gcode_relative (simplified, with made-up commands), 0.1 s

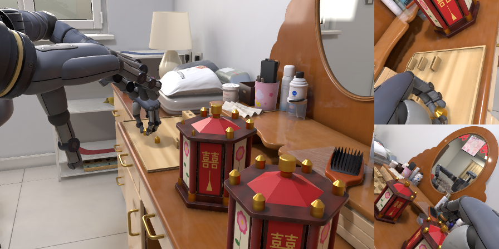R 400 -330 323, 34 37 -86, 58 64 50, 96, tips 15 -12 123, 21 106 124, 4 106 125, -13 107 122, -28 104 102. L 418 360 64, 1 0 -100, -86 52 -1, 9, tips 15 -33 124, 24 -58 125, 5 -57 125, -9 -40 61, -21 -40 55. Base. Camera 464 -749 462, 7 94 -32, 100 -7 1

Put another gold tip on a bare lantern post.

T2 G91 G1 X6.7 Y-18.3 Z11.9 A0.0 B0.0 C0.0 S0.0
